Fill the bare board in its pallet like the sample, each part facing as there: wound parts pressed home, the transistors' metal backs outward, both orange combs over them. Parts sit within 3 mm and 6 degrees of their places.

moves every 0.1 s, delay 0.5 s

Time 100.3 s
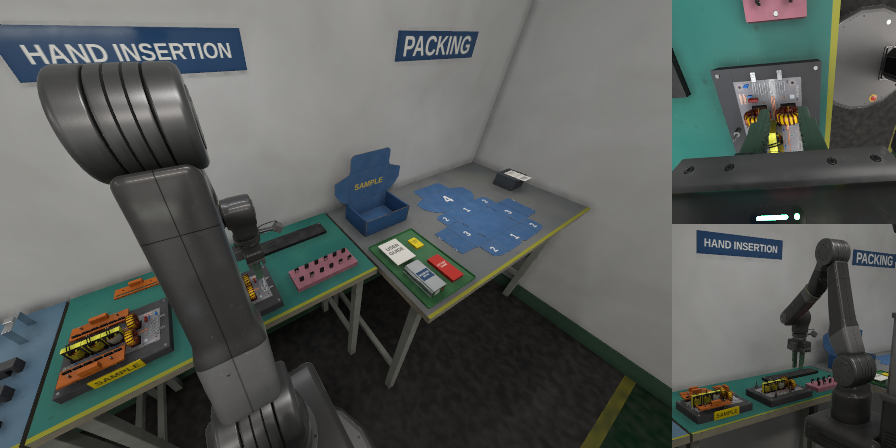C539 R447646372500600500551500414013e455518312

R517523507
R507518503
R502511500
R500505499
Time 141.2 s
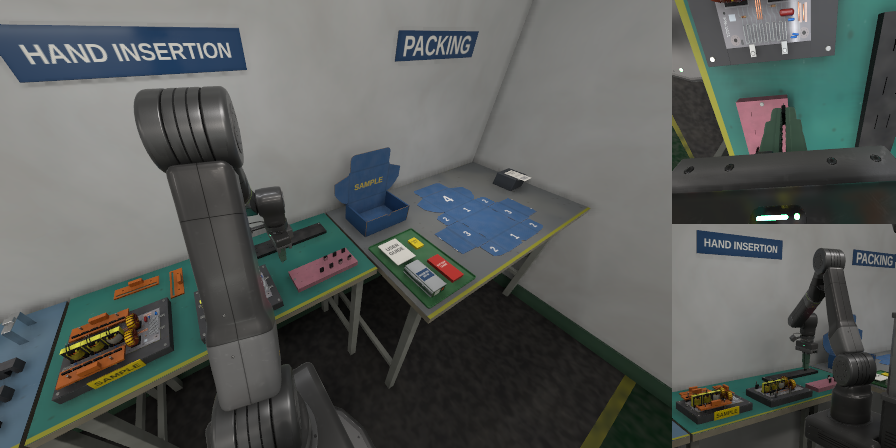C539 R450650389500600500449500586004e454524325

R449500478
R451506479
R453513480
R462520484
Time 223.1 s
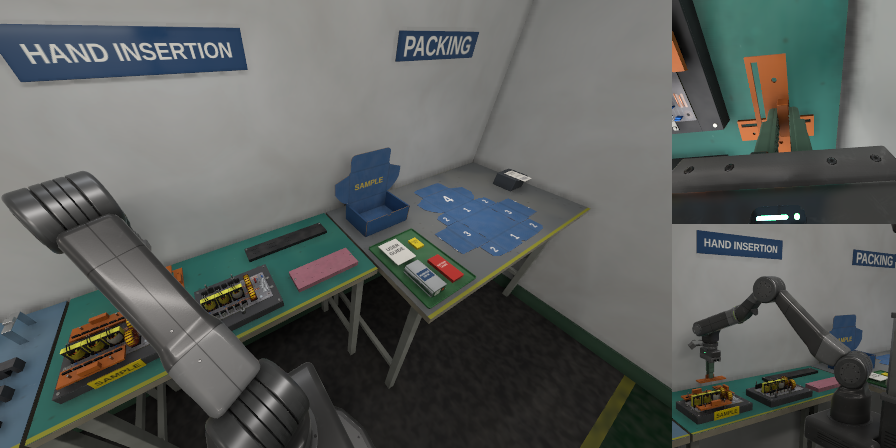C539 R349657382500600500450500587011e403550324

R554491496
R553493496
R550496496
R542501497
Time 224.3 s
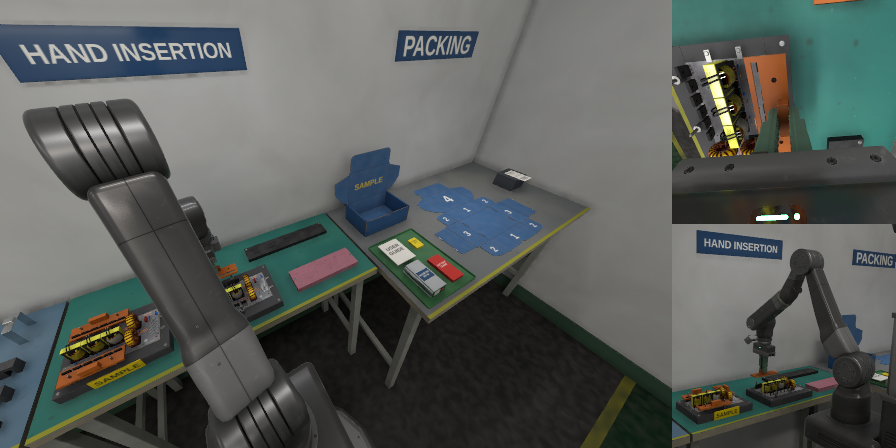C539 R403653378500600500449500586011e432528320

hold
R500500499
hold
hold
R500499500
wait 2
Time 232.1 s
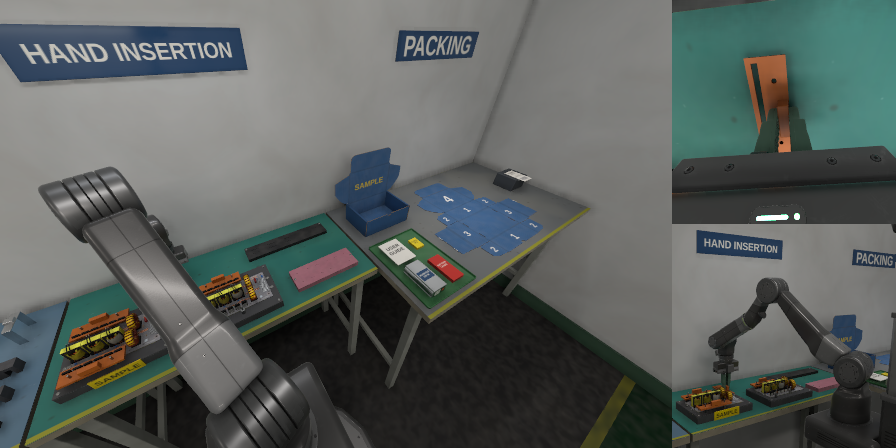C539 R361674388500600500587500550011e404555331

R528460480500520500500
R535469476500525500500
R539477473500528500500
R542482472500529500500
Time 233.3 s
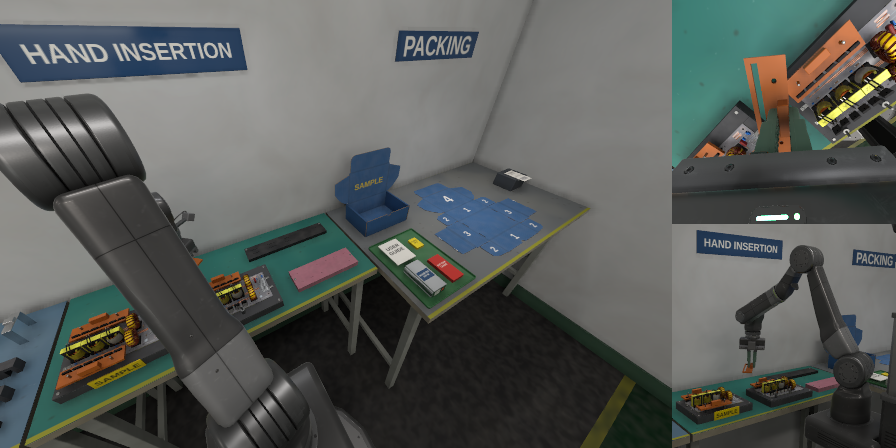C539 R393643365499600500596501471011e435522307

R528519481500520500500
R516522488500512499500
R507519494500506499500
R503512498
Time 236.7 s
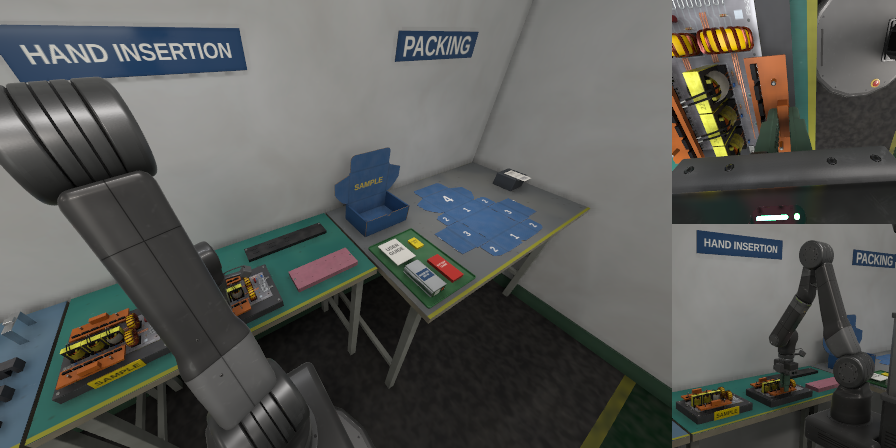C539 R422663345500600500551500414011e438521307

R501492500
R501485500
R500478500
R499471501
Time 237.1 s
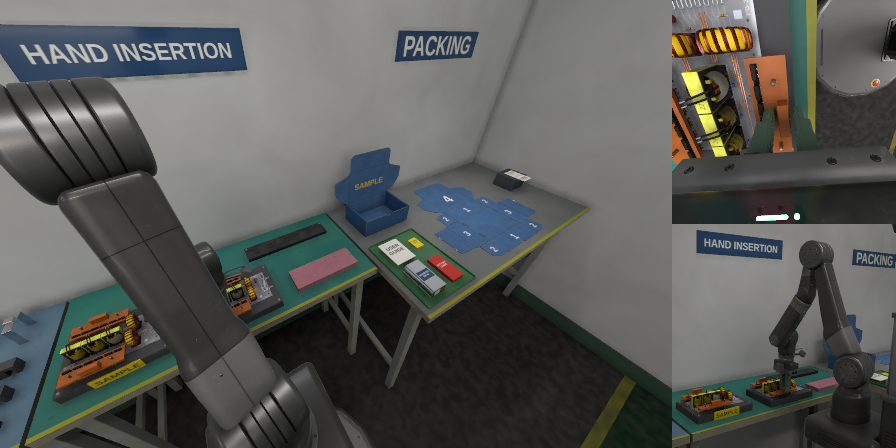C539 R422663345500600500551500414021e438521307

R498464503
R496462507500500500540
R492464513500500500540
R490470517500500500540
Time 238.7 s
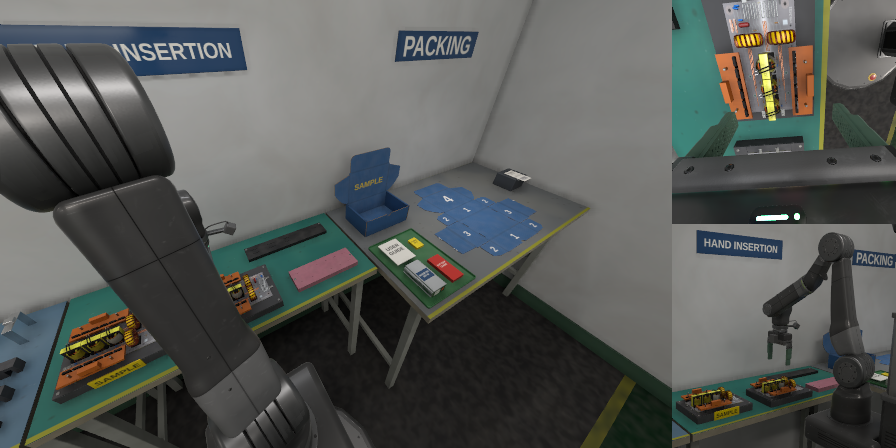C539 R416634355500600500551500414110e452514295

hold
hold
hold
hold
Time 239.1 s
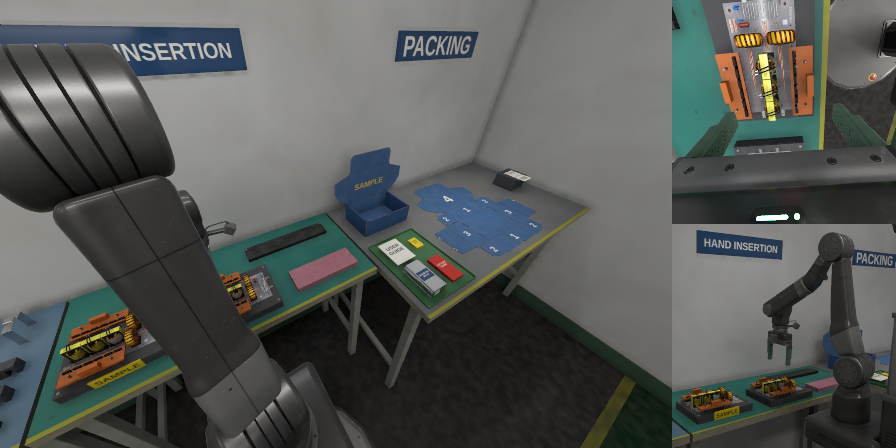C539 R416634355500600500551500414110e452514295

hold
hold
hold
hold
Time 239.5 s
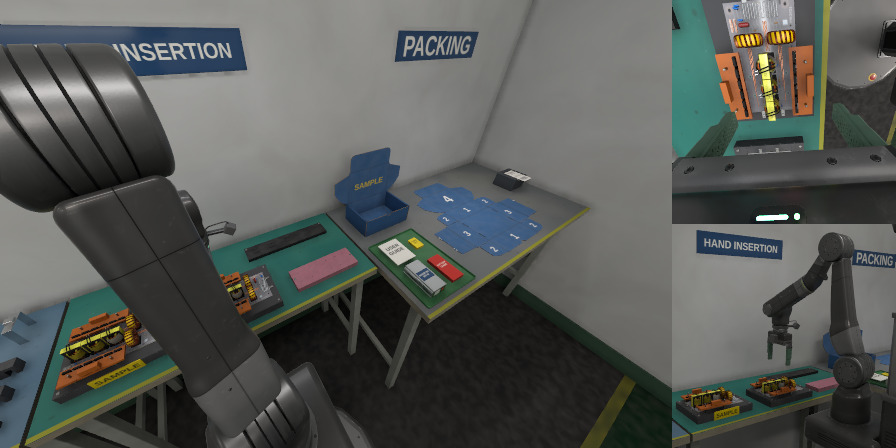C539 R416634355500600500551500414110e452514295

done
